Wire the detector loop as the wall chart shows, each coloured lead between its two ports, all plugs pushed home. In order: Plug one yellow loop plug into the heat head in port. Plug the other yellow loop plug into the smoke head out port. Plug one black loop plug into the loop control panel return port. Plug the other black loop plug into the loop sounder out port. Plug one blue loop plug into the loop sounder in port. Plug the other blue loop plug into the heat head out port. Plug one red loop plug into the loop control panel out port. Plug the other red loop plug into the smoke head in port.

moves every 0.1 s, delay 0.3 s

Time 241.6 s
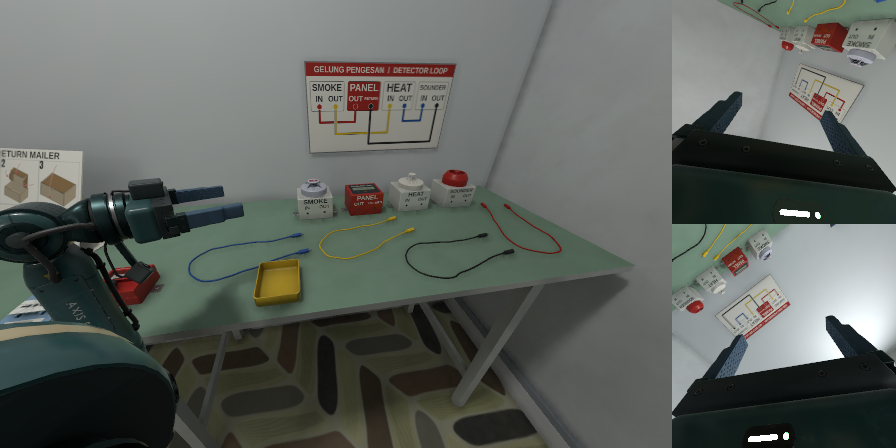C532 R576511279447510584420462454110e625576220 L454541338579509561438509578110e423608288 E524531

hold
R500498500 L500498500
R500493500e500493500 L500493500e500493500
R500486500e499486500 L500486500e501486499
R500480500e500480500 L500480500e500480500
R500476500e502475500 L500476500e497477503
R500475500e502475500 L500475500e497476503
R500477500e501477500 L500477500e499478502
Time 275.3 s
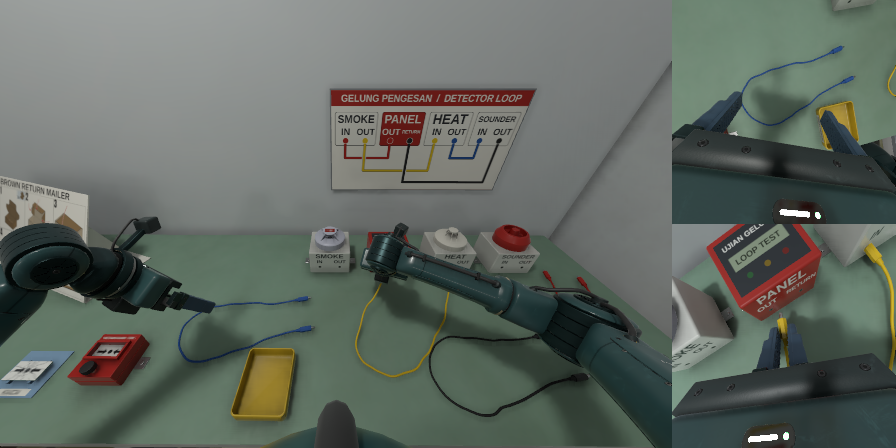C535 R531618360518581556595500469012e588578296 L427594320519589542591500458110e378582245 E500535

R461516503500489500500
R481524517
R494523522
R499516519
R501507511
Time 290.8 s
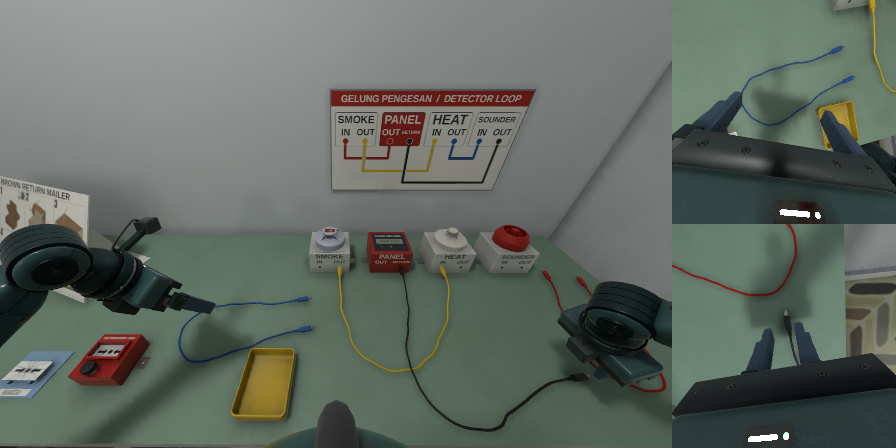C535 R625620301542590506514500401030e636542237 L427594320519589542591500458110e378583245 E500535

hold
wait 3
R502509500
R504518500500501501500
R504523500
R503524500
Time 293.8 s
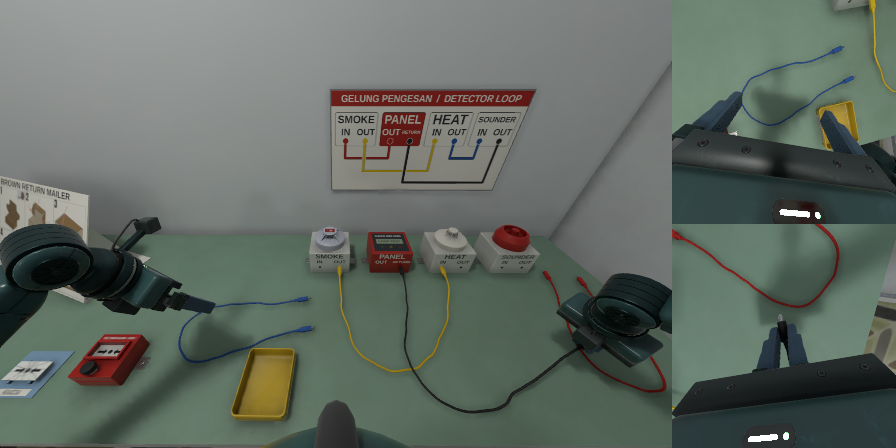C535 R631620313537591518544500410012e636543238 L427594320519589542591500458110e378582245 E500535

R512499541500465500500
R511500540500465500500
R510502540500465499500
R510506543500468499500e490525534
R509512544500473500500e484528542
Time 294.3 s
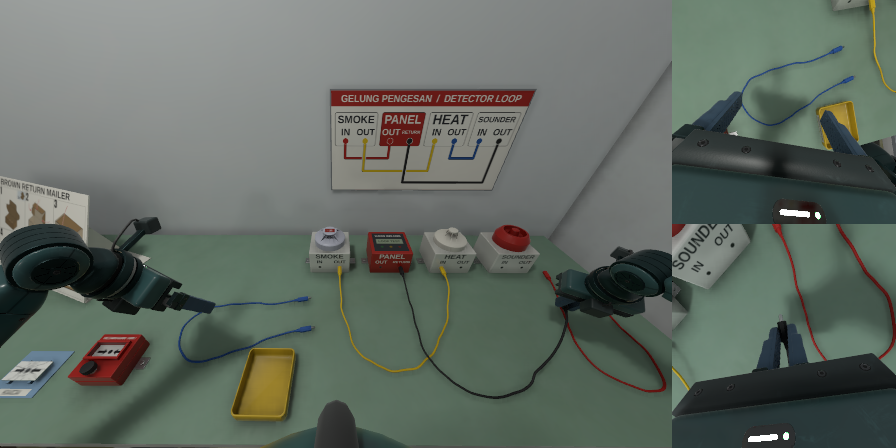C535 R637618334520591536587500450012e635548242 L427594320519589542591500458110e378582245 E500535

R505517538501483500500
R501522527500494499500
R500519521
R499513516
R499507509
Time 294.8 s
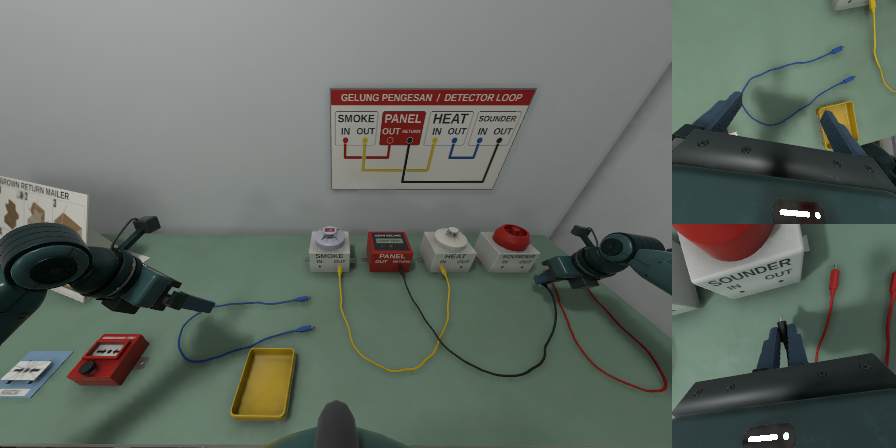C535 R642624358498591542600502501012e628562260 L427593320519589541591500458110e378582245 E500535

hold
hold
hold
hold
hold
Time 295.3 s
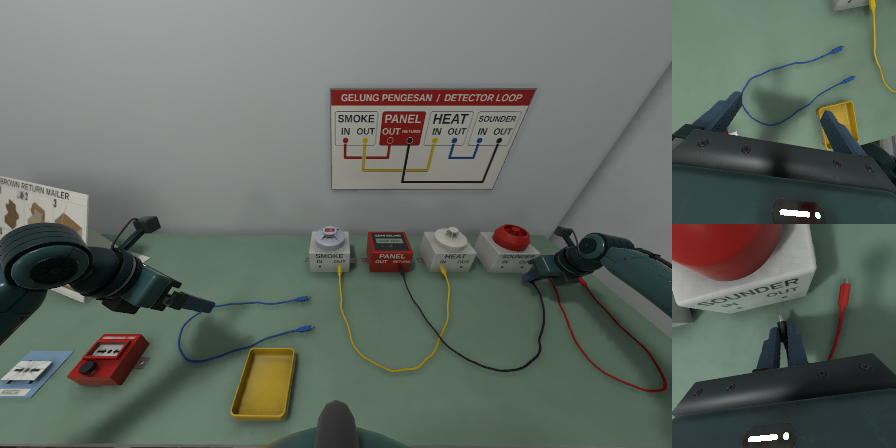C535 R641629364499591542600500501012e622567269 L427593320519589542591500458110e378582245 E500535

hold
R505499506
R510499511
R506499511
R502500508
R500500508
R500500508
R500500509
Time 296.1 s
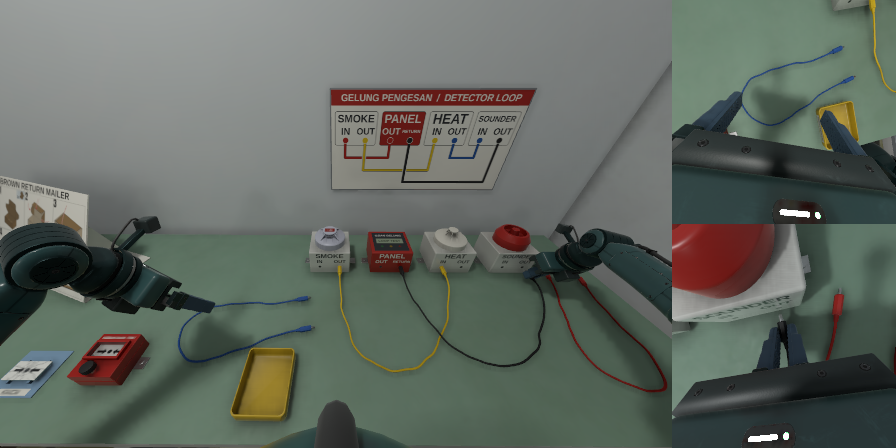C535 R644628368499591542600501501012e619567275 L427594320519589541591500458110e378582245 E500535

R500501510
R500501512
R500501514
R500501512
hold
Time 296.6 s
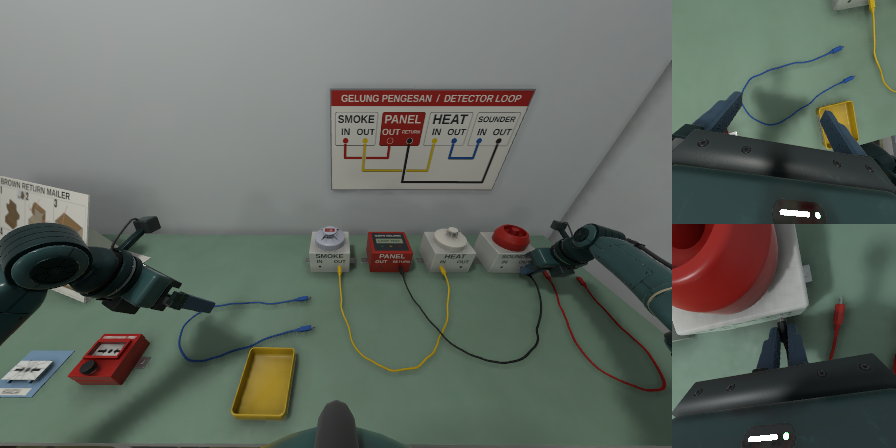C535 R644628371499591541600500501012e615566281 L427593321519589542591500458110e378582245 E500535

hold
R500501505
R500501500
R500500499
hold
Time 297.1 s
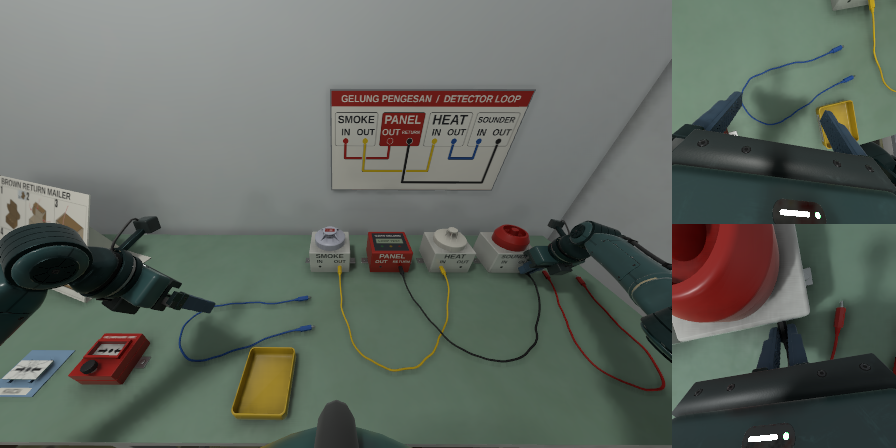C535 R644628373499592540600501501012e612565286 L427593321519589542591500458110e378582246 E500535

hold
R499500500500500501518
hold
hold
hold
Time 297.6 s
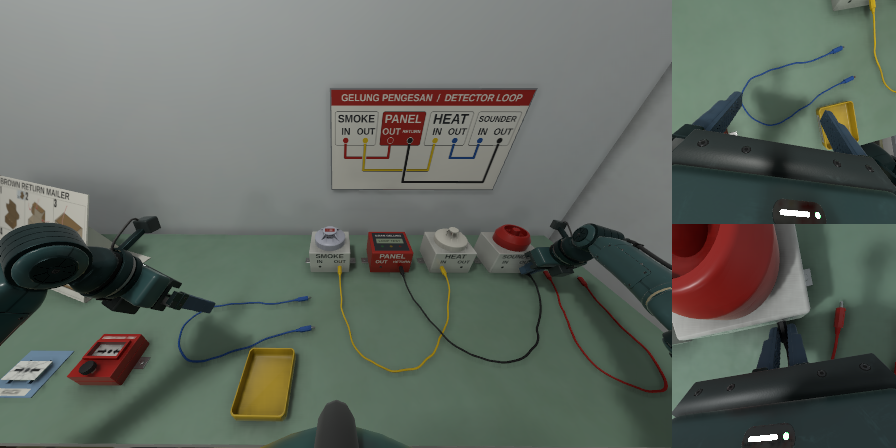C535 R644628372500591542600500501012e615566280 L427594320519589541591500458110e378582245 E500535

R500499499
R499490495
R495480490
R482477486
R467480484500500500500
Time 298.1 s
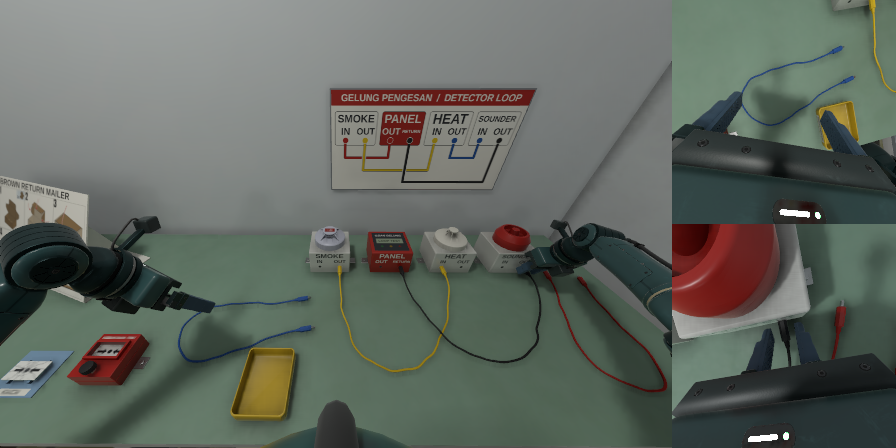C535 R644628371499591542600501501030e615566280 L427594320519589541591500458110e378582245 E500535

R454486483500502500500
R446494484500504500500e512492479
R442498486500507500500
R441499487500509501500
R442500486500511501500
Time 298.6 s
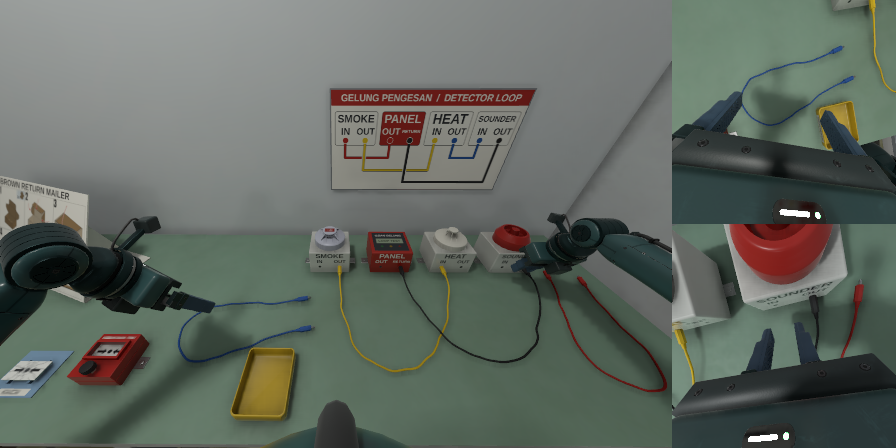C535 R627618363500591542600500499030e625564266 L427594320519589541591500458110e378582245 E500535

R441500486500512501500
R442500486500513501500
R442500487500513500500
R443499487499513500500
R443499486499513501500e476516527
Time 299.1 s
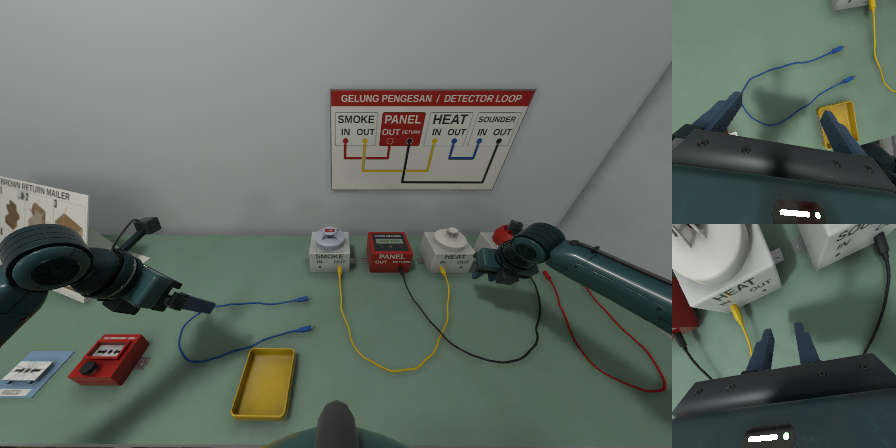C535 R595618354508590542598500479030e626565264 L427594320519589541591500458110e378582245 E500535

R442500485500513501500e472516529
R442499486500514500500
R441499486500514500500
R442499486500513500500
R442500485500513501500e452514527
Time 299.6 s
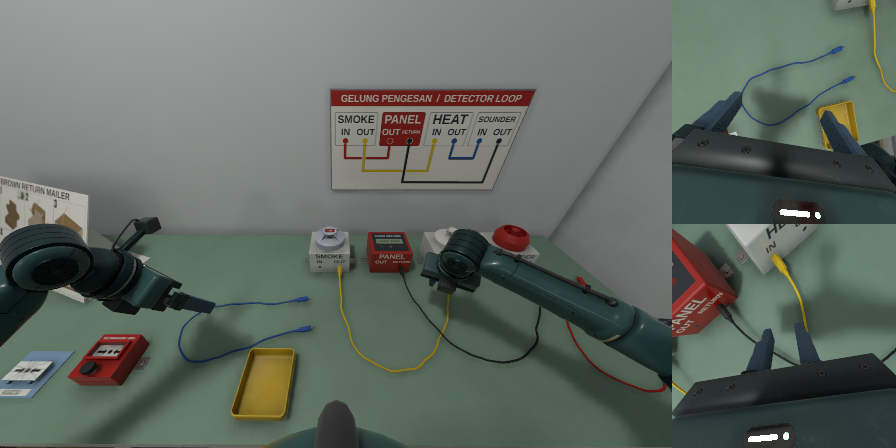C535 R567617347517591539591500458030e614574277 L427594320519589542591500458110e378582245 E500535

R441499485500513501500e452501529
R441499485500513500500e453487532
R442499485500513500500e452480531
R442499485500512501500e449476528
R442499485499512501500e446473523
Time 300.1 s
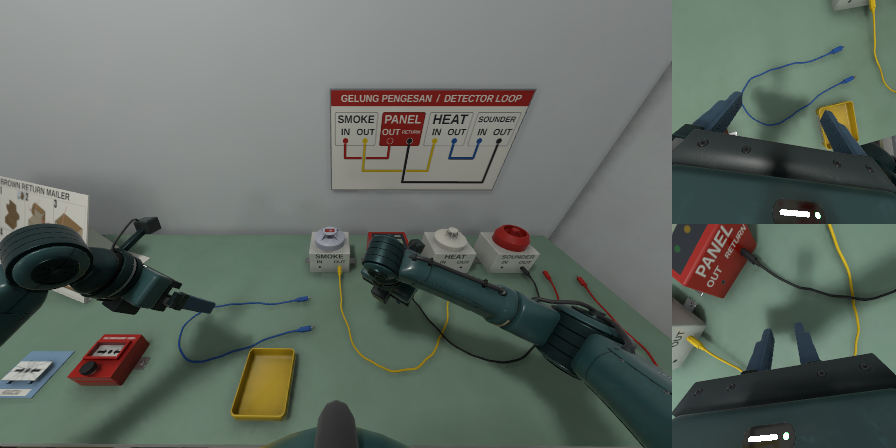C535 R531617338527591532575501434030e589582293 L427594320519589541591500458110e378582245 E500535

R442499485499511501500e444471517
R441499485500509501500e442469511
R443501486500506501500e443471504
R446505486500503501500e445482496
R460510490
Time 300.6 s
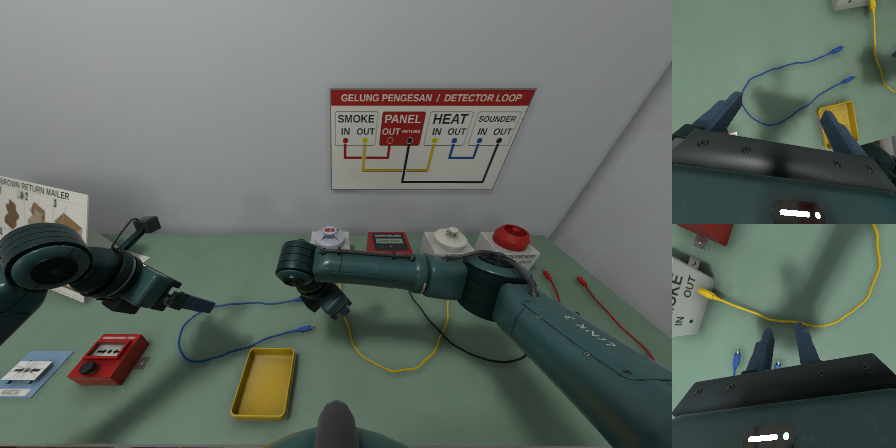C535 R503616330534591525560500420030e559567307 L427594320519589541591500458110e378582245 E500535

R476516494500500501500
R490513498
R497506500
hold
hold
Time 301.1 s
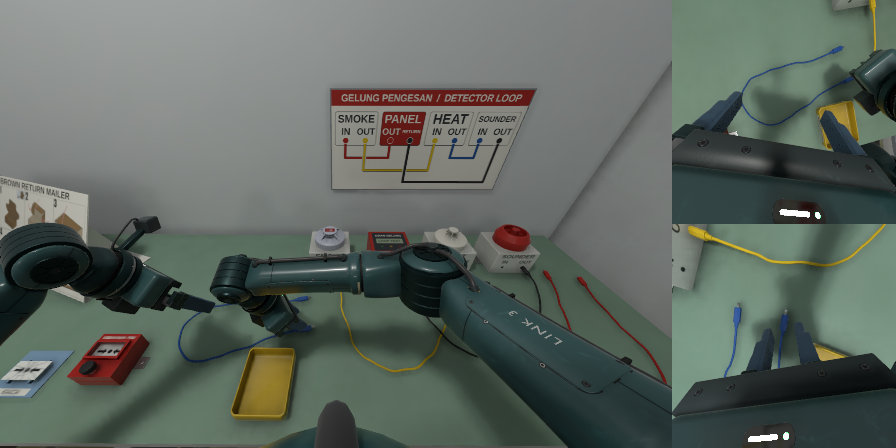C535 R478621323535591523555500416030e534561305 L427594320519589541591500458110e378582245 E500535

hold
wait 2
R504508502
R507516505
R507521505
R505522504500500499500
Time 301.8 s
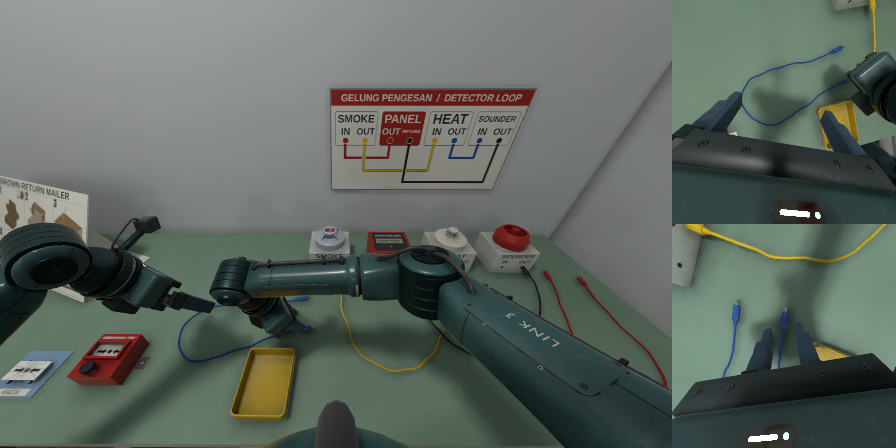C535 R478621323535591524555501416030e533562304 L427594320519589541591500458110e378582245 E500535

R503519502
R501513500
R500506500
R500502500
hold
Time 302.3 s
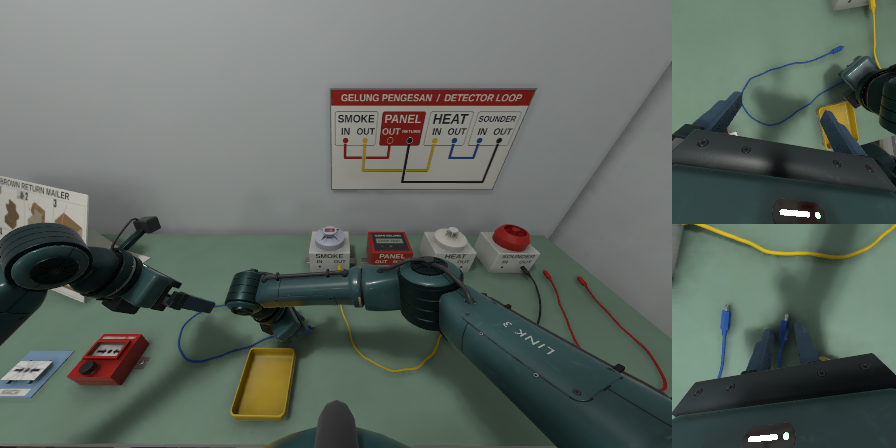C535 R481632326536590523555500416030e534567303 L427594320519589541591500458110e378582245 E500535

R500500500500500500470
hold
hold
hold
hold
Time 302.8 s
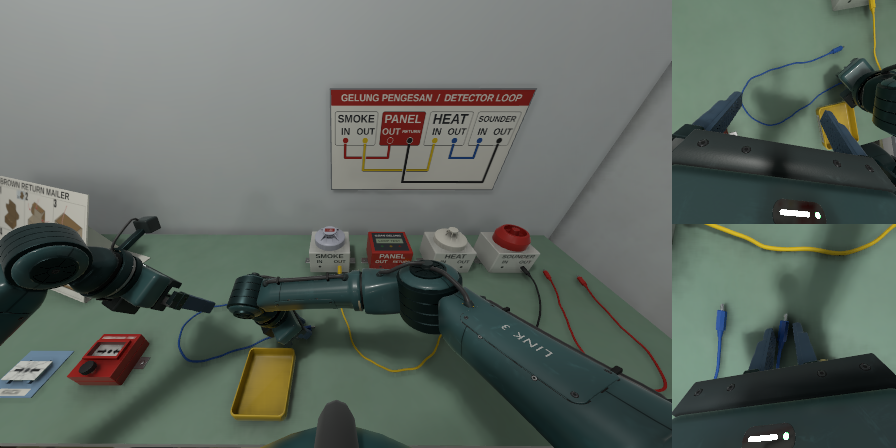C535 R481633326536590524555500416021e534568303 L427594320519589542591500458110e378582245 E500535

hold
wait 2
R501488500
R504475501e508485507
R519468503
R536467506499499500500
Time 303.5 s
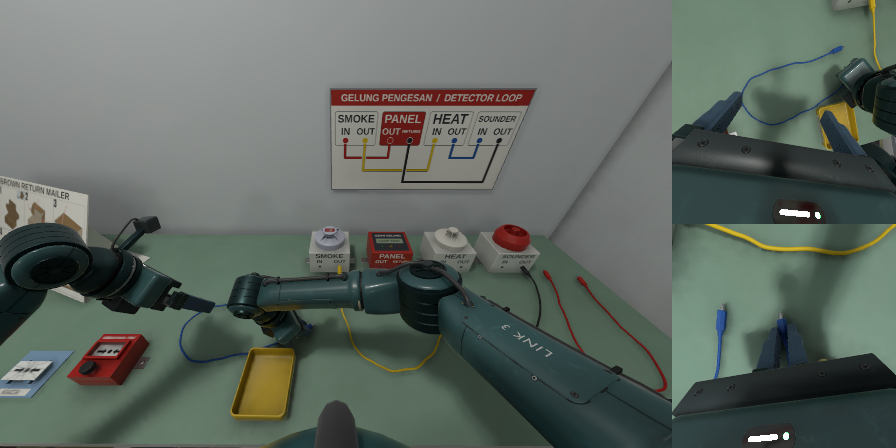C535 R481633325536590524555500416012e534568303 L427594320519589541591500458110e378582245 E500535

R550478508499495500500
R559490510500492500500e562489507
R561497510500489499500e565489501
R562499510499486499500e566488495
R561499511499484499500e567488488
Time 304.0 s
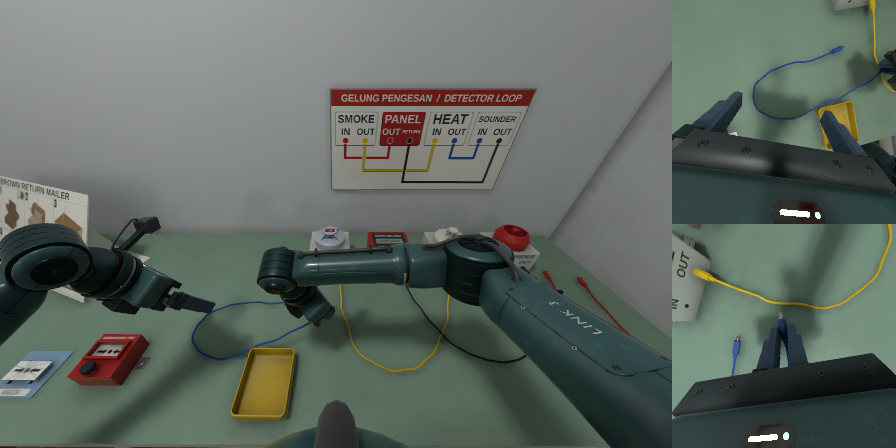C535 R498619328533591526560501420012e551560308 L427594320519589541591500458110e378582245 E500535

R561499511500484500500e565489481
R560500510500485500500e563487475
R561500510500485499500e558487470
R559499510500484499500e555487464
R560499510500484499500
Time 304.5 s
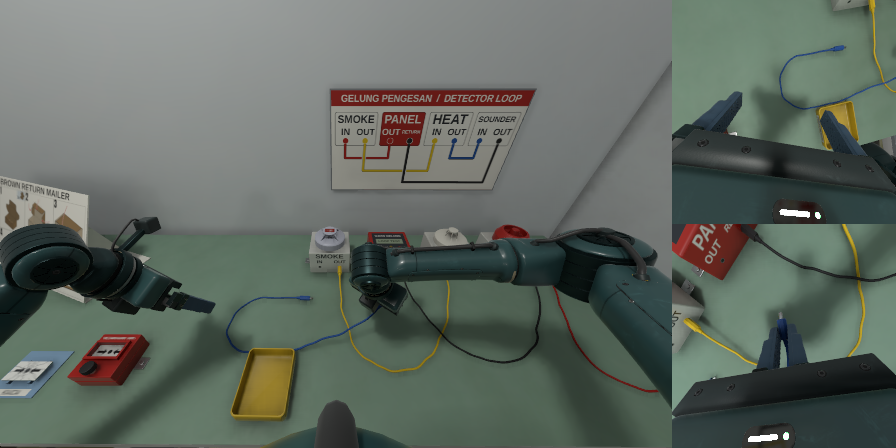C535 R532618335525591534580500439012e587554304 L427594320519589542591500458110e378582245 E500535

R561499509500485499500
R562499509500484499500
R560499510500484500500
R560499510500484500500
R560499509500485499500
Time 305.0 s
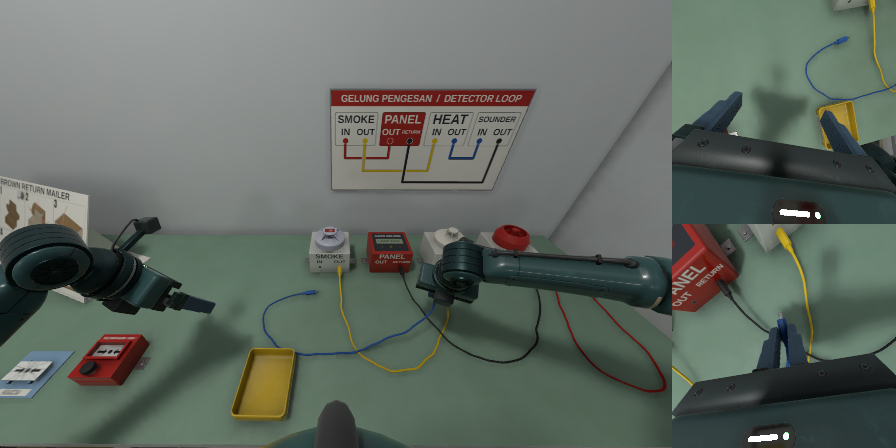C535 R565618340515591540594500466012e617548283 L427594320519589542591500458110e378582245 E500535

R560499509500485499500e514493469
R561500509499488499500
R561500509500491499500
R559503512500494500500
R556508516
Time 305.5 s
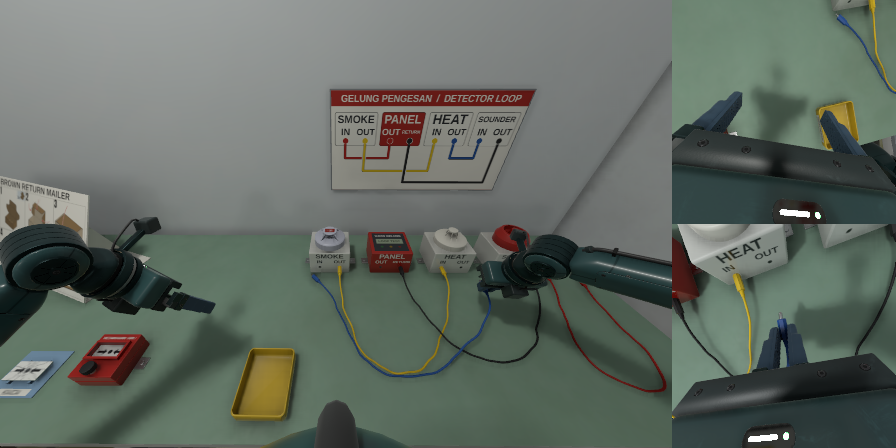C535 R595618345503591542600500492012e630545261 L427594320519589541591500458110e378583245 E500535

R537517522500499499500
R518524528
R505522526
R500515519
R499508510
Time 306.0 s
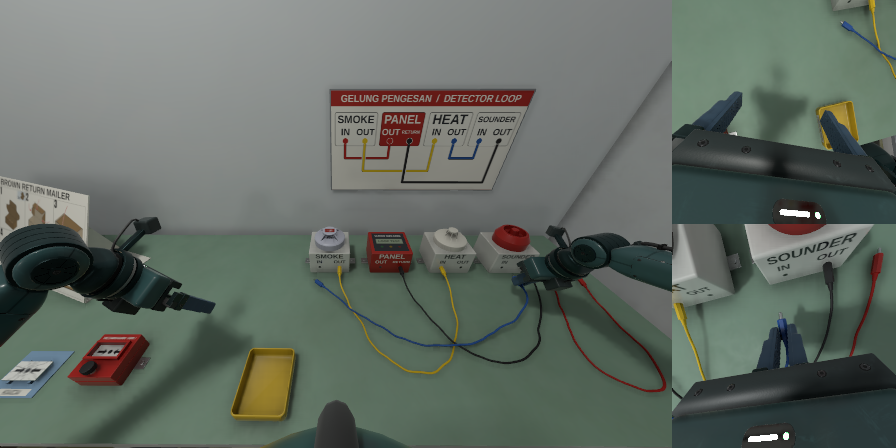C535 R625623356499591542600500501012e631546260 L427594320519589542591500458110e378583245 E500535

hold
R499500500
R499500500
Re499496503
hold
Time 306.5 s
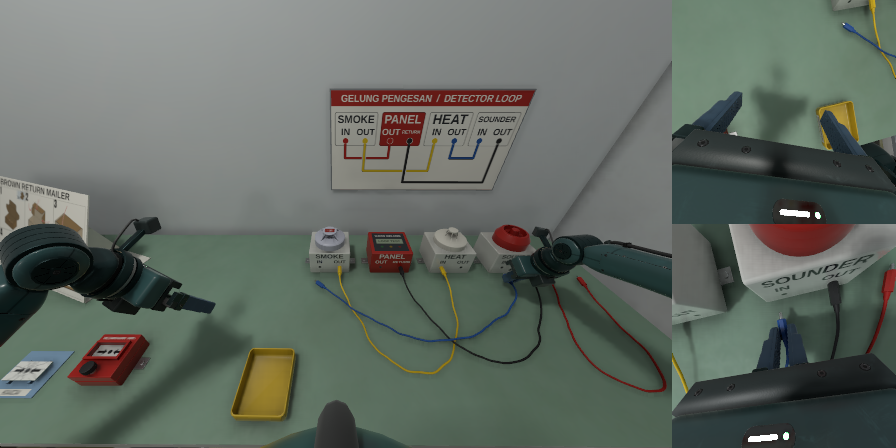C535 R626629363500591542600500501012e626550270 L427594320519589542591500458110e378582245 E500535

hold
hold
hold
hold
hold
R505500506
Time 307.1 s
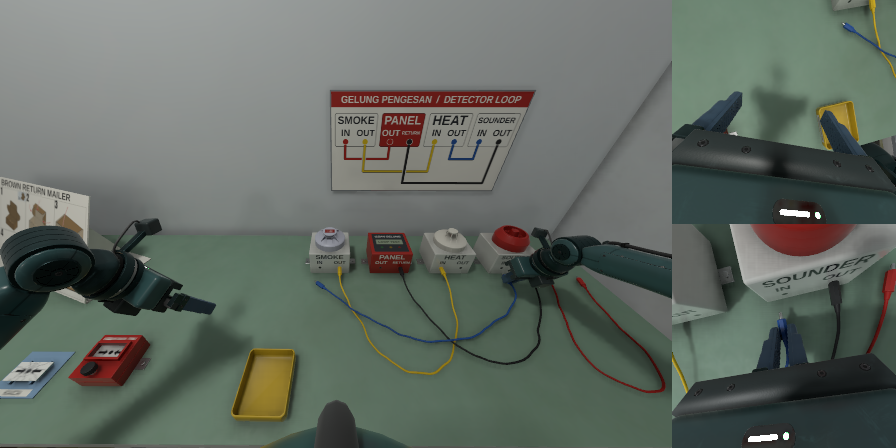C535 R626629363500591542600500501012e626550270 L427595320519589541591500458110e378583244 E500535

R510500512
R508500512
R502500510
R500500508
R500500508
R500500509
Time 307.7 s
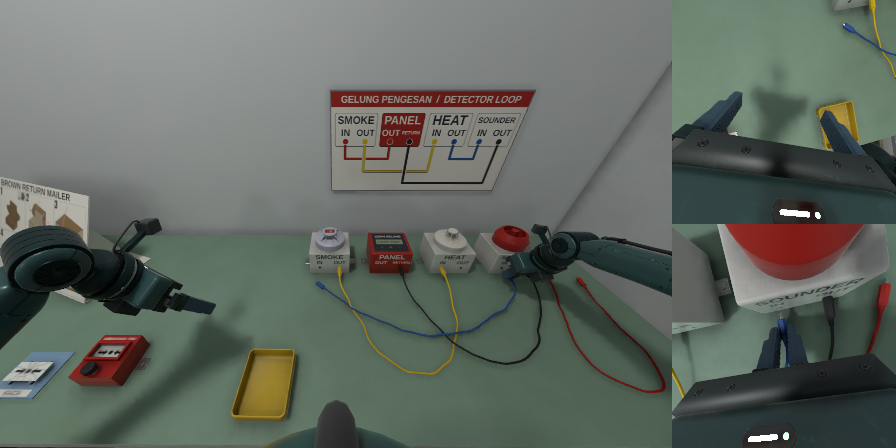C535 R628629367500591542600500501012e624551274 L427595320519589541591500458110e378583244 E500535

R500500511
R500500513
R500500515
R499500512
R500500511503500500500
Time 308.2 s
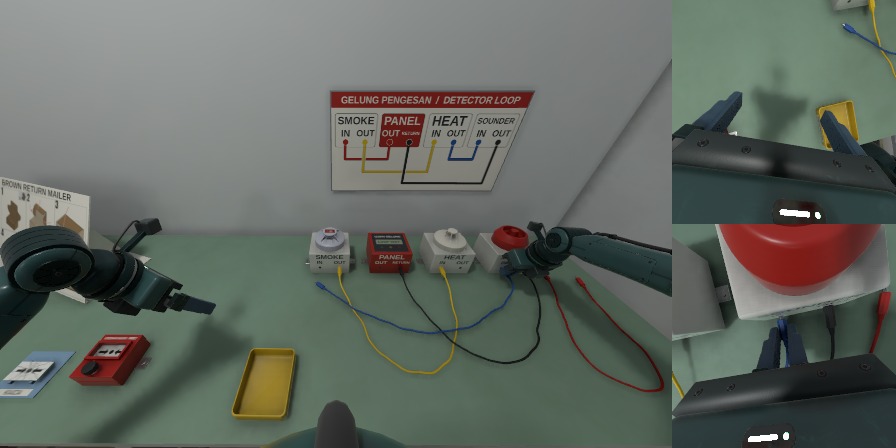C535 R629629370500591541600500501012e621552278 L427594321519589542591500458110e378583245 E500535

hold
hold
hold
R500500505
R499500500
R499499499
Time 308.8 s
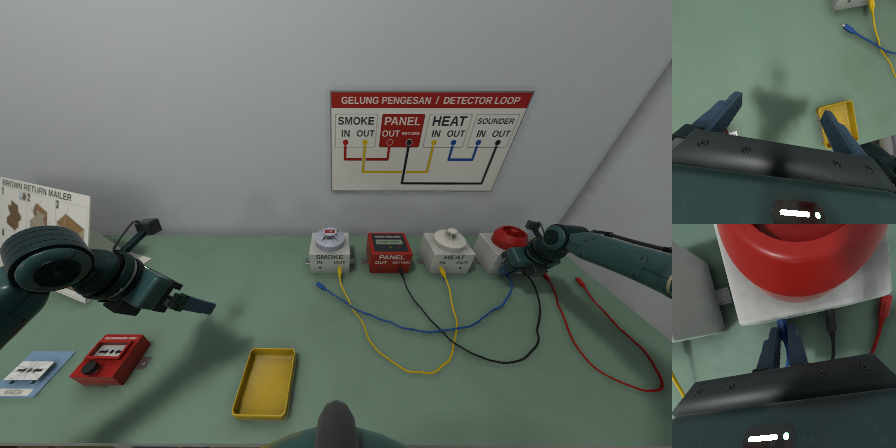C535 R629629372499592539600500501012e619553281 L427594321519589542591500458110e379583245 E500535

hold
R499499500
hold
R499499500500500500518
hold
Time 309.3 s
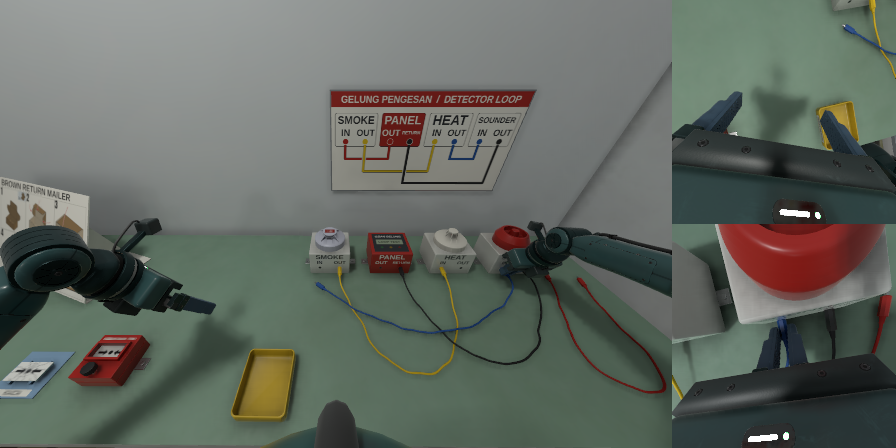C535 R629629370500591542600500501012e621552278 L427594320519589541591500458110e378583244 E500535

hold
hold
R500499499
R498490494
R493480490
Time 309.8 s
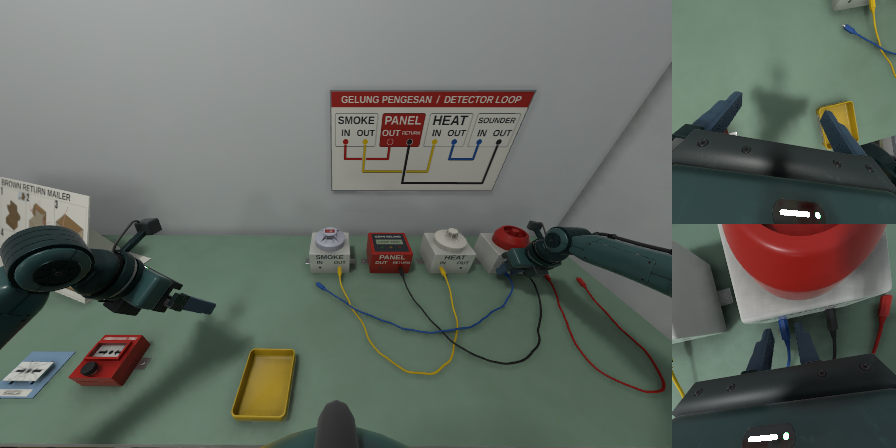C535 R628629371500591542600500501030e621552278 L427595320519589542591500458110e378583244 E500535

R476476489500499500500
R457479490500497500500
R445487493500495500500e503489496
R440495496500492501500e498493504
R436498497500488501500e494495512
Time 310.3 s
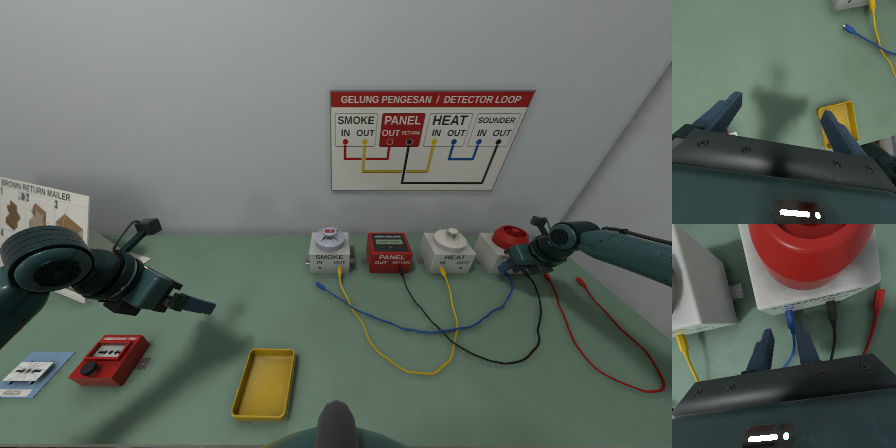C535 R623622367500591542600500501030e625548273 L427594320519589542591500458110e378583244 E500535

R438499497500486500500e492497513
R437499497500486500500
R436500497500486500500
R436499497500485500500
R437498497500485501500e482498523
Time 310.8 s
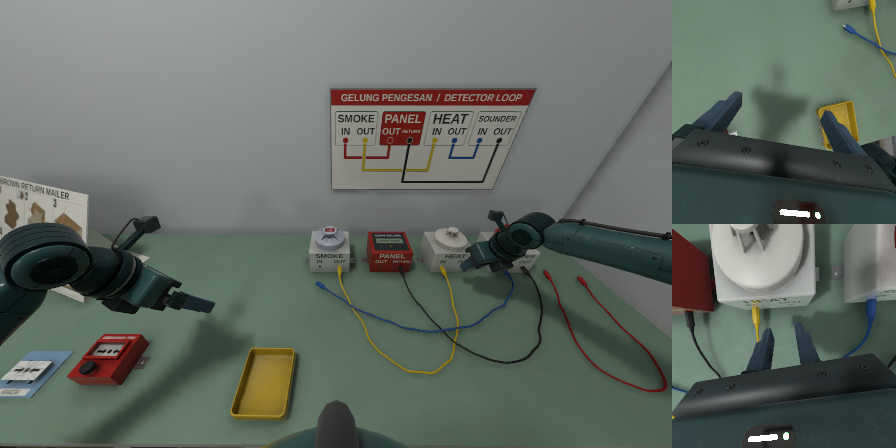C535 R591617364492591542598500519030e623544275 L427594320519589541591500458110e378582245 E500535

R437499497500486501500
R436498497500485500500
R436499496500485500500
R438499496500486500500e470502525
R438499497500486500500e466501525
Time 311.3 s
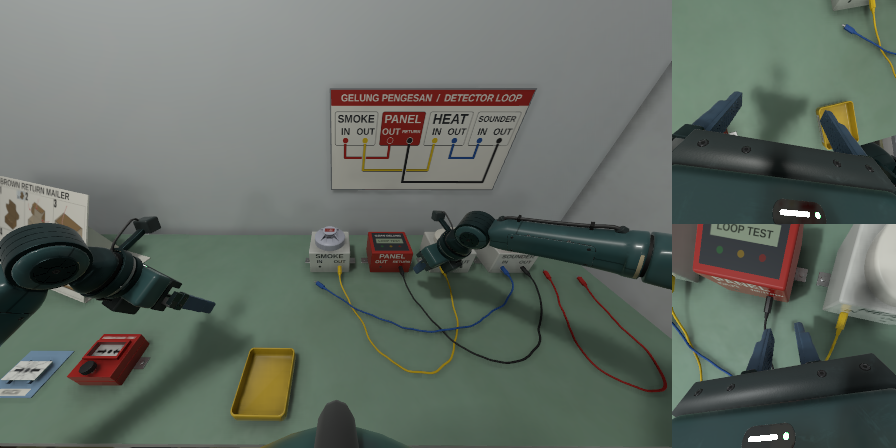C535 R556617361481591538589500545030e614544287 L427594320519589541591500458110e378582245 E500535

R438498497500486501500e463502524
R437499496500487501500e461501522
R437499496500488500500
R440502496500492500500
R446506496500495501500
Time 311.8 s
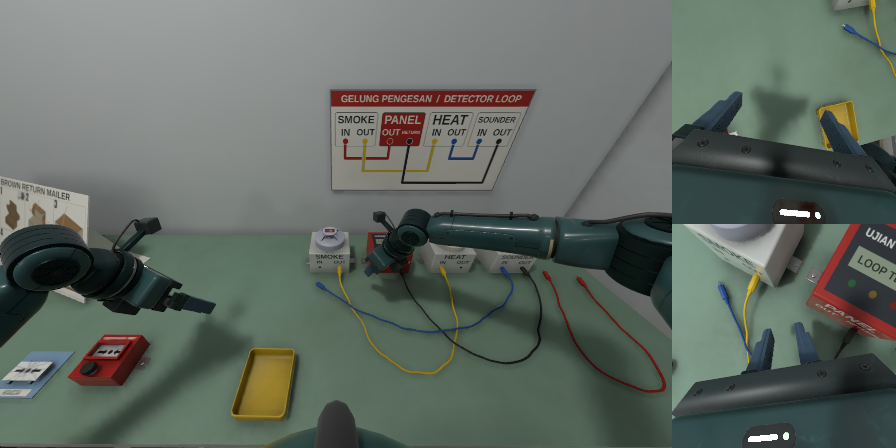C535 R521617359471591531574500568030e596546301 L427594320519589541591500458110e378583245 E500535

R463512498
R480516499
R492511500
hold
hold
